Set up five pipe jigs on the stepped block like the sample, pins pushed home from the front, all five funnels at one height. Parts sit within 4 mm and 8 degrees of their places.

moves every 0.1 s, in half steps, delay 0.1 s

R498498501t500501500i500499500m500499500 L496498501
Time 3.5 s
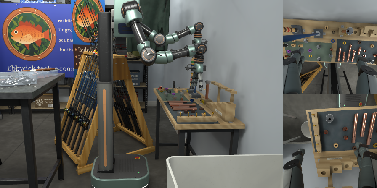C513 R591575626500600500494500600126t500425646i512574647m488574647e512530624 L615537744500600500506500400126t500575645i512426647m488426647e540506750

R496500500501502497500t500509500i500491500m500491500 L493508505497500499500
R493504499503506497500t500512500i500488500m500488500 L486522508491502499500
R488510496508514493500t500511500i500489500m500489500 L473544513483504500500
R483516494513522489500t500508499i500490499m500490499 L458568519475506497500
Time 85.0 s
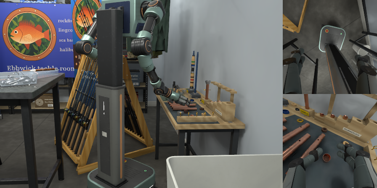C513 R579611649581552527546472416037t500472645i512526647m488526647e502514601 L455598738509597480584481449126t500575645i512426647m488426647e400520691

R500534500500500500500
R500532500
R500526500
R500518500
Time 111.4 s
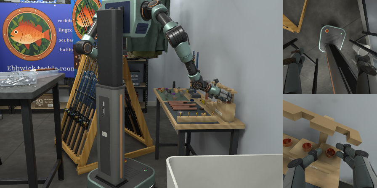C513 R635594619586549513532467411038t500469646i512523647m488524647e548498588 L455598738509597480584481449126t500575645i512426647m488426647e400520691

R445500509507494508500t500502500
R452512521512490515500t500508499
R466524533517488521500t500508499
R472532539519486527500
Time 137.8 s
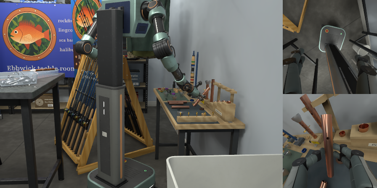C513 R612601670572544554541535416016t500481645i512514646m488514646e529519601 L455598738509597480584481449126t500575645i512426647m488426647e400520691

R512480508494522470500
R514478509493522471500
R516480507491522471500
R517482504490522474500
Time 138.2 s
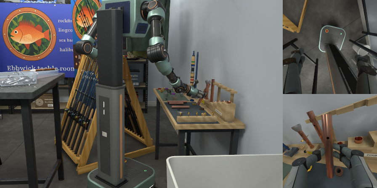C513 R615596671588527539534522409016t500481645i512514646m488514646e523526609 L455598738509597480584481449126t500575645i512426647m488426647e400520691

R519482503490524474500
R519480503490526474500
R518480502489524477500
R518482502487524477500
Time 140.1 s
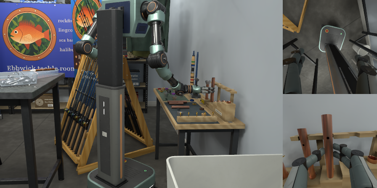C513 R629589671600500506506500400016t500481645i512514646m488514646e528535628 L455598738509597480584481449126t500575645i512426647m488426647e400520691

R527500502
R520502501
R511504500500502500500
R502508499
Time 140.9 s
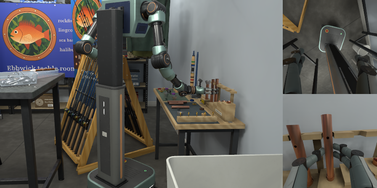C513 R635591671600501503503499400016t500481645i512514646m488514646e533536632 L455598738509597480584481449126t500575645i512426647m488426647e400520691

hold
hold
R498504501t500522490i500482492m500481491
R497508499t500527487i500478489m500478489
R497514499m500477489
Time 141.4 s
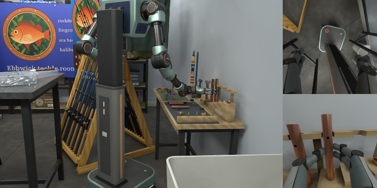C513 R635591671600501503503500400016t500481645i512513646m488513646e533536633 L455598738509597480584481449126t500575645i512426647m488426647e400520691

R500520500t500528486
R500524500
R497526499
R497522499
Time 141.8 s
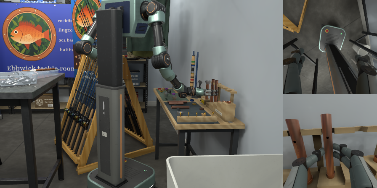C513 R635594671600501503503500400015t500481645i512513645m488513646e534537635 L455598738509597480584481449126t500575645i512426647m488426647e400520691

R499518498
hold
hold
hold
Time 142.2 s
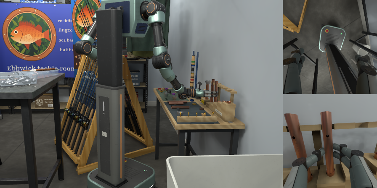C513 R635596671600500503503500400015t500481645i512513645m488513646e535537637 L455598738509597480584481449126t500575645i512426647m488426647e400520691

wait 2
R499506498
R499500498
R499496498
R499492498
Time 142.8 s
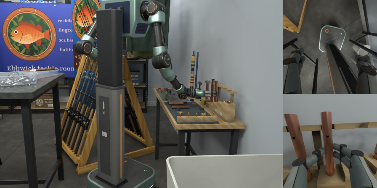C513 R635596671600501503503500400015t500481645i512513645m488513646e534537636 L455598738509597480584481449126t500575645i512426647m488426647e400520691

hold
hold
hold
hold
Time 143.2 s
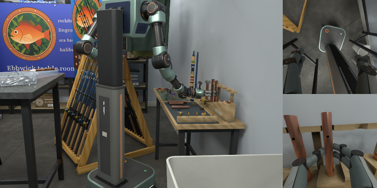C513 R635595671600502503503500400015t500481645i512513645m488513646e534537635 L455598738509597480584481449126t500575645i512426647m488426647e400520691

hold
R500496500
hold
hold
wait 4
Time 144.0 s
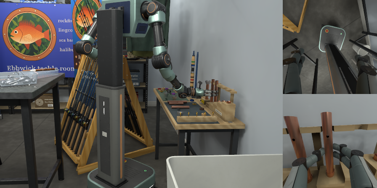C513 R635595671600502503503499400015t500481645i512513645m488513646e534537635 L455598738509597480584481449126t500575645i512426647m488426647e400520691

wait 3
R497498499
R497502499
R498506501
R498506501
hold
hold
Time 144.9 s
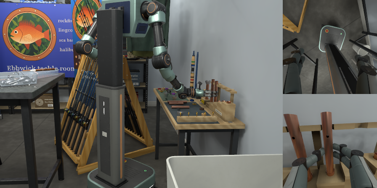C513 R635596671600501503503499400015t500481645i512513645m488513646e534537636 L455598738509597480584481449126t500575645i512426647m488426647e400520691

hold
Rt500521491i500483493m500482492
Rt500507498i500494498m500494498
Rt500499500i500501500m500501500
Rt500498500i500502500m500502500
Rt500497500i500503500m500503500
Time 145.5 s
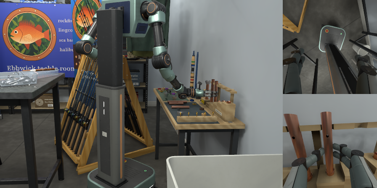C513 R635596671600501503503499400019t500479645i512514646m488514646e534537636 L455598738509597480584481449126t500575645i512426647m488426647e400520691

Rt500497500i500504500m500504500
Rt500496500i500507500m500507500
Rm500507500
Rt500499500i500505500
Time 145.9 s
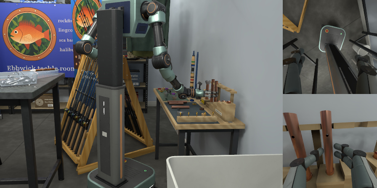C513 R635596671600502503503499400027t500475645i512519646m488519646e534537636 L455598738509597480584481449126t500575645i512426647m488426647e400520691

Rt500501500
hold
hold
R498496501
R491496499
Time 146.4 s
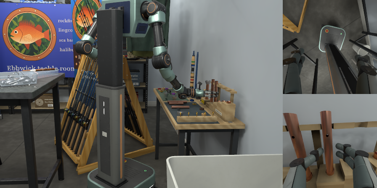C513 R635596671600502503503499400031t500475645i512523646m488523646e534537636 L455598738509597480584481449126t500575645i512426647m488426647e400520691

R482496498
R465492499
R448490499501498502500
R446498504502492506500
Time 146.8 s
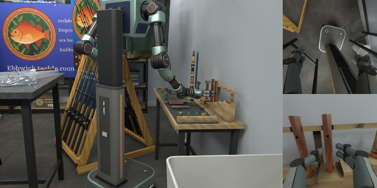C513 R631595671600502503503499400031t500475645i512523646m488523646e530537634 L455598738509597480584481449126t500575645i512426647m488426647e400520691

R452506510504486511500
R464520519507480517500
R475532525508474520500
R481534529509472522500
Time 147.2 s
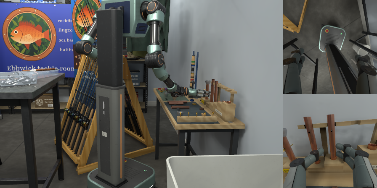C513 R621597673599510513513503401031t500475645i512523646m488523646e523535628 L455598738509597480584481449126t500575645i512426647m488426647e400520691

R481532529510470524500
R481526527508470525500
R478524526508472527500
R480522525508474525500
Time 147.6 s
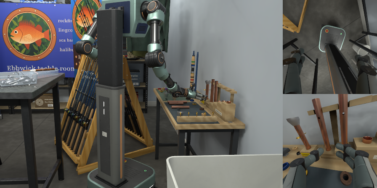C513 R616605680590525535533514407031t500475645i512523646m488523646e523533622 L455598738509597480584481449126t500575645i512426647m488426647e400520691

R480522530507474527500
R480520532504474531500
R478518532502476532500
R480514530498482529500
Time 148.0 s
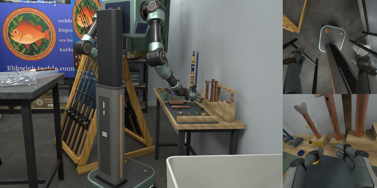C513 R611610687574541553546527415031t500475645i512523646m488523646e526531618 L455598738509597480584481449126t500575645i512426647m488426647e400520691

R478512530496486527500
R477510535492488529500
R474510536488490530500
R471506540485496532500
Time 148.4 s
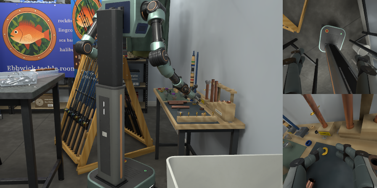C513 R606614694557557560548535420031t500475645i512523646m488523646e528530617 L455598738509597480584481449126t500575645i512426647m488426647e400520691

R469502542481500533500
R467500541478504532500
R466496539478508530500
R465492536475510529500
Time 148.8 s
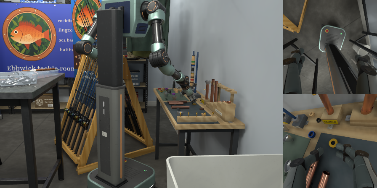C513 R598615704539578549538534414031t500475645i512523646m488523646e528534624 L455598738509597480584481449126t500575645i512426647m488426647e400520691

R461490531474510527500
R459490527474512526500
R459494523475514525500
R458496519475514525500
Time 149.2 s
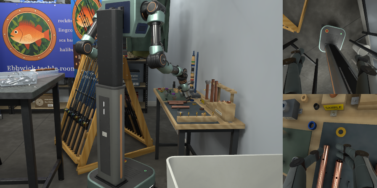C513 R591614709527591532526525407031t500475645i512523646m488523646e526537633 L455598738509597480584481449126t500575645i512426647m488426647e400520691

R455500516474512526500
R456500513474512526500
R457500511475512525500
R462500507478510520500
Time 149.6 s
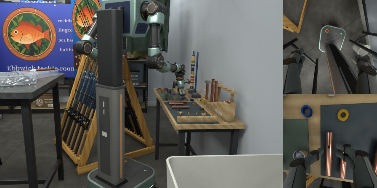C513 R581614713511599512513511401031t500475645i512523646m488523646e524539646 L455598738509597480584481449126t500575645i512426647m488426647e400520691

R472496505484506513500
R484496502492502507500
hold
hold
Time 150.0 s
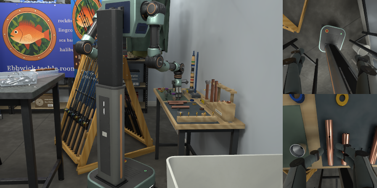C513 R575614714501600500507500400031t500475645i512523646m488523646e524539654 L455598738509597480584481449126t500575645i512426647m488426647e400520691

hold
hold
hold
R499510498
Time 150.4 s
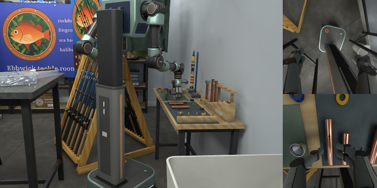C513 R575614714500600500507500400031t500475645i512523646m488523646e524539654 L455598738509597480584481449126t500575645i512426647m488426647e400520691

R500520496498502501500
R500530496
R501536497
R499528498
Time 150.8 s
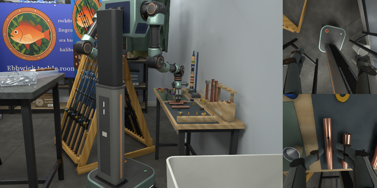C513 R575620713500600499506499400031t500475645i512523646m488523646e526539655 L455598738509597480584481449126t500575645i512426647m488426647e400520691

R500514500
R500506500
Ri500501501m500501501
hold
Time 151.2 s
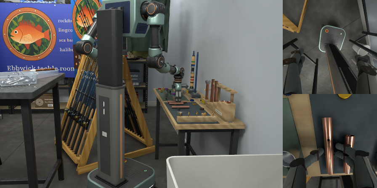C513 R575622713500600499506499400031t500475645i512523646m488523647e526539656 L455598738509597480584481449126t500575645i512426647m488426647e400520691

hold
Rt500504500i500496500m500496500
Ri500495500m500495500
R499502496503500501500t500504500i500495500m500495500
Rt500504500i500495500m500495500
Rt500505500i500496500m500496500
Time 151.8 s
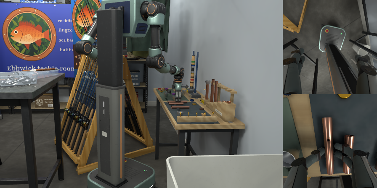C513 R575622713500600499506499400023t500479645i512519646m488519646e526539656 L455598738509597480584481449126t500575645i512426647m488426647e400520691

Rt500499500i500495500m500495500
Ri500498500m500498500
Rt500507498i500496499m500496499
Rt500515495i500493497m500493497
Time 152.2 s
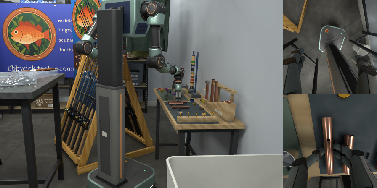C513 R575622713500600500506500400020t500479646i512515647m488515647e526539655 L455598738509597480584481449126t500575645i512426647m488426647e400520691

Rt500520492i500489495m500489495
R498496501i500488495m500488495
R498490501t500517493i500487495m500487495
R503478501
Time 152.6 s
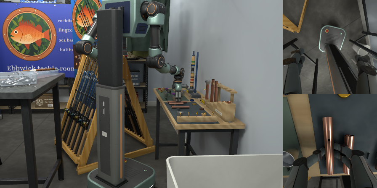C513 R575622713500600500506500400016t500482645i512515646m488515646e526539655 L455598738509597480584481449126t500575645i512426647m488426647e400520691

R508466499503500497500
R518464497510498492500
R533470496516496487500
R545478495522494480500
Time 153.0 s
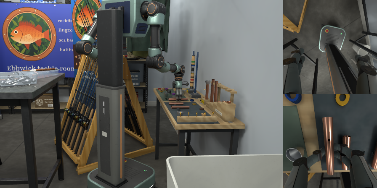C513 R578616713504600505507504400016t500482645i512515646m488515646e526539650 L455598738509597480584481449126t500575645i512426647m488426647e400520691

R550484495525492477500
R552486495527492476500
R551486493527492476500
R547488488527490476500
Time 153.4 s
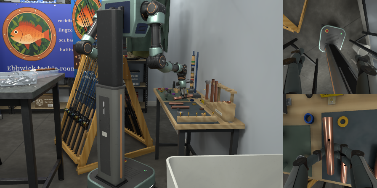C513 R588613713518596521514519403016t500482645i512515646m488515646e528538641 L455598738509597480584481449126t500575645i512426647m488426647e400520691

R543490485526490474500
R541492479526490474500
R539494474525490475500
R537494468524490473500
